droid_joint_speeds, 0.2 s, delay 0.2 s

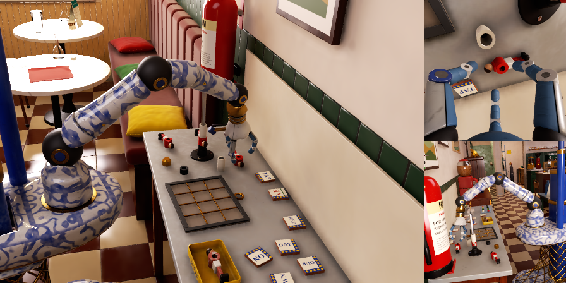R joints 22 45 28 78 -13 49 -33, 660 -5 68, 20 16 -97, 77 59 26, 71, tips 0 -44 146, 38 21 147, -38 22 147. Torso joints 421. Base. Camera -140 -1165 841, 45 76 -46, 87 -49 4

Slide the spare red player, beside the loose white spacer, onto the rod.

[-0.03, 0.09, 0.02, -0.16, -0.01, 0.14, -0.10, 0.50, 0.000, 0.000, 0.000, 0.000, 0.000, 0.000, 0.000, 0.000, 0.000, 0.000, 0.000, 0.000, 0.00]
